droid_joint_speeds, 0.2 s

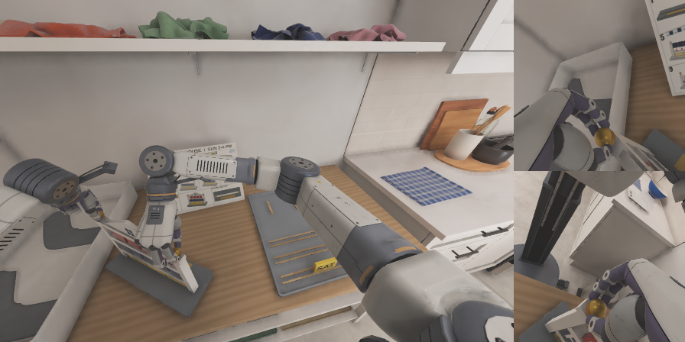R joints 84 7 -78 80 119 -96 -82, 423 70 241, 1 0 -100, -94 35 -1, 17, tips 15 31 123, 24 63 125, 5 63 124, -10 40 61, -21 40 55. L joints 64 44 -50 98 39 -96 60, 633 289 242, 0 0 -100, -90 -43 0, 17, tips 15 -31 124, 25 -64 125, 6 -62 124, -10 -40 61, -21 -40 55. Torso joints 768. Base. Head -22 35. Camera 133 -32 647, 76 -30 -57, -37 -93 0

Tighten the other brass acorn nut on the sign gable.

[0.07, 0.57, -0.10, 0.74, -0.22, 1.18, 1.66, 0.98, -0.005, -0.026, 0.016, 0.001, 0.017, 0.006, 0.001, 0.013, 0.010, 0.000, 0.000, -0.008, 0.002, -0.005, -0.004, -0.08, 0.35, 0.19, -0.12, 1.00, 0.97, -1.90, 0.97, -0.006, 0.023, 0.007, 0.002, -0.014, 0.002, 0.002, -0.010, 0.002, 0.000, 0.000, -0.009, 0.000, -0.003, -0.007, -0.014, 0.000, 0.000, 0.00, 0.00, 0.00]
